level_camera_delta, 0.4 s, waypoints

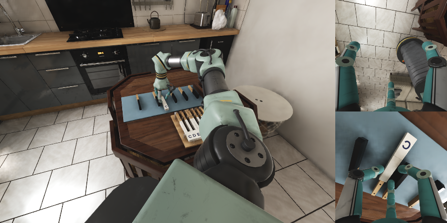R -34 509 666, 0 100 0, -95 0 -30, 38, tips 0 -27 146, 23 13 146, -23 13 147. L -490 215 81, 0 100 0, 56 0 83, 142, tips 0 82 147, 71 -41 147, -71 -41 147. Base. Head -56 43. Camera 1296, 0 68 73, 100 0 0

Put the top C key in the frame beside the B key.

R500512500500500500501t500500500i500500500m499501500 L500500500 B500500500
